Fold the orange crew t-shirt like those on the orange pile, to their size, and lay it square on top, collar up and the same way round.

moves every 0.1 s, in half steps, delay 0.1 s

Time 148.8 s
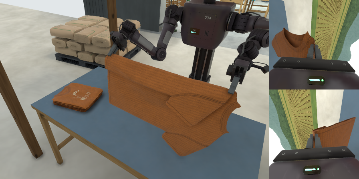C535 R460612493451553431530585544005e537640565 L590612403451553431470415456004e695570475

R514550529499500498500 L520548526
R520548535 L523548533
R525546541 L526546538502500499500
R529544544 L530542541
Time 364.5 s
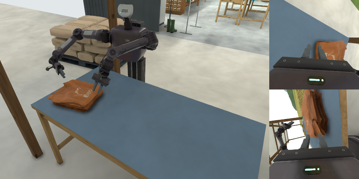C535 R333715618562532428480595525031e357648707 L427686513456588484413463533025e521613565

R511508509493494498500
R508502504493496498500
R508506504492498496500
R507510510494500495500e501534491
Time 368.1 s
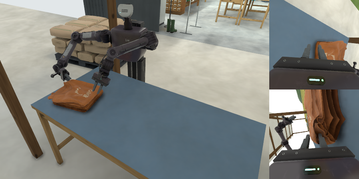C535 R351718604571521433485598514031e355653697 L427686513456588484413463533025e521613565

R503500501
hold
R503500501500500500470
hold
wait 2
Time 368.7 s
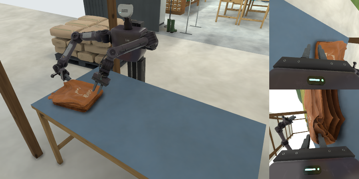C535 R351719604571521433485598514021e355653697 L427686513456588484413463533025e521613565

hold
hold
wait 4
R503496501
R505494503
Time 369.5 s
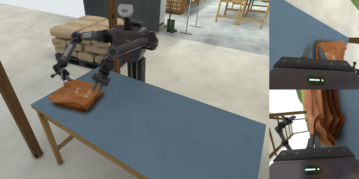C535 R351719604571521433485598514002e355653697 L427686513456588484413463533025e521613565

R506494505499502498500
R506492505497502499500
R506494506497502499500
R507498508499504498500
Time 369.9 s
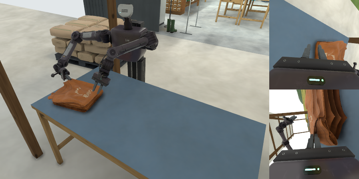C535 R352717604571519432486598513002e355653699 L427686513456588484413463533025e521613565

R507500510
R509498510500504500500
R509498510
R508498512500502500500
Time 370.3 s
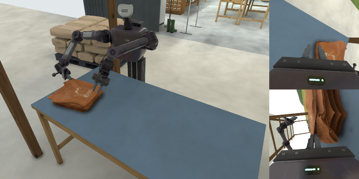C535 R353717606569519430487598514002e356652702 L427686513456588484413463533025e521613565

R507500510500502500500
R507500510500504500500
R505500509
R504498507
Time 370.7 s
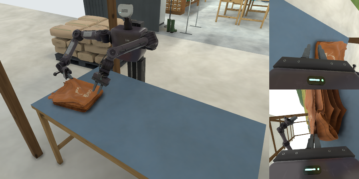C535 R354717608567519428487598514002e356651705 L427686513456588484413463533025e521613565

hold
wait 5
R503500501
R505500503500502500500
R506500506
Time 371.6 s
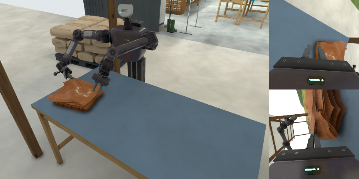C535 R354717609567519428487598514002e357650705 L427686513456588484413463533025e521613565

R507500508500504500500
R509502508500504500500
R511502507500504500500
R509502508500504500500
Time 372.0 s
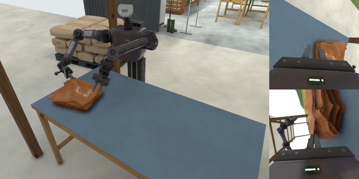C535 R356717610565519427488598514002e357650708 L427686513456588484413463533025e521613565

R509502508500504500500
R509502508500504500500
R506502506
R506500506498502501500
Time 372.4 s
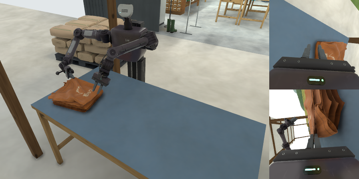C535 R357718611563519425488598515002e358649710 L427686513456588484413463533025e521613565

R506500505
hold
hold
R502498499
R501498497
